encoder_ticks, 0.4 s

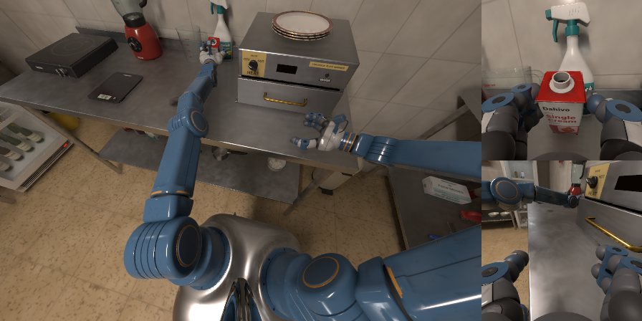R joints 39 25 26 122 69 53 -53, 457 -98 88, 33 92 -21, 94 -34 0, 85, tips 0 -55 116, 15 53 117, -15 53 117. L joints 15 77 13 22 -19 -19 75, 867 364 108, 97 20 12, 20 -98 -2, 48, tips 0 37 116, 16 -34 117, -16 -33 117. Torso joints 75. Camera 47 17 494, 51 13 -85, 25 -97 0
2492,2328,2347,3433,2830,2651,1442,85,0,-55,116,15,53,117,-15,53,117,2223,2928,2193,2298,1835,1829,2900,48,0,37,116,16,-34,117,-16,-33,117,75

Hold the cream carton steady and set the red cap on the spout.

2493,2327,2347,3433,2830,2651,1441,86,0,-56,116,15,53,117,-15,54,117,2225,2899,2188,2347,1875,1825,2864,33,0,27,113,15,-26,115,-14,-27,116,75
